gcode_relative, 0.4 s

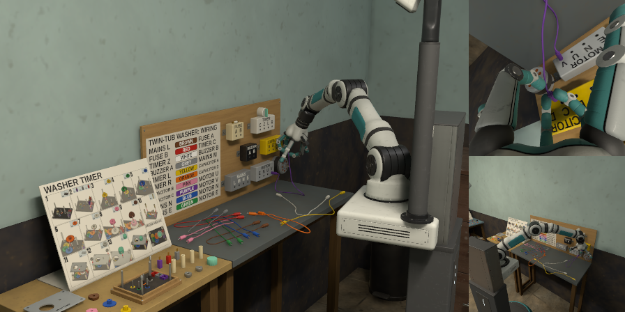R 611 -564 156, 45 -8 -89, 88 -14 46, 19, tips 0 -17 132, 113 -37 129, 11 15 133, -11 13 132, -113 -37 129. Base. Camera -268 1811 721, 42 -88 -22, -90 -43 0

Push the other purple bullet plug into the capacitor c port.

G91 G1 X7.2 Y0.1 Z3.1 A0.1 B0.0 C2.0 S4.7
